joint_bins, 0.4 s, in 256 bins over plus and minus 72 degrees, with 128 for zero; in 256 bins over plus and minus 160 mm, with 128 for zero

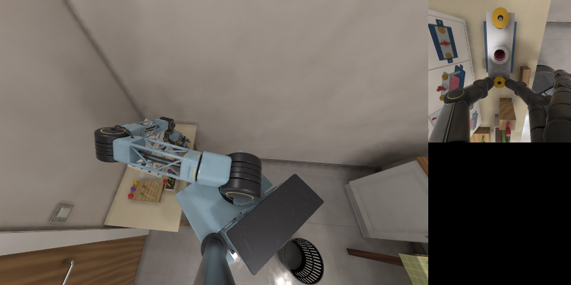R joints -44 85 -48 97 -90 -48 -100, 687 79 112, -1 0 -100, -67 -74 0, 21, tips 0 -24 175, 30 113 166, 0 21 178, -30 112 167. Torso joints 846. Base. Camera -5 164 1180, 41 -29 -86, -58 -82 0

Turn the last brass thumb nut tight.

128 129 128 127 129 128 189 10 128 128 128 128 121 132 128 128 128 128 121 132 132 128 128 128
